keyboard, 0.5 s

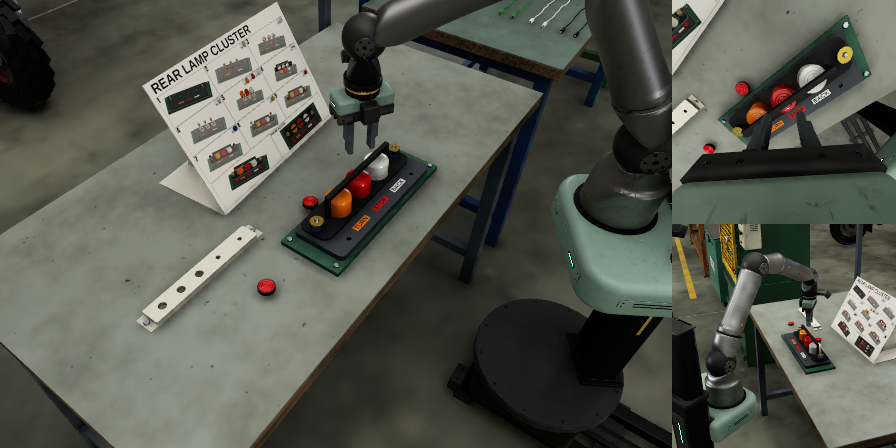R 51 654 838, 0 100 0, 93 0 38, 35. Base. Camera 810, 0 73 69, 100 -1 0

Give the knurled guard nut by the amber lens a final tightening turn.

> a36 s49 q35
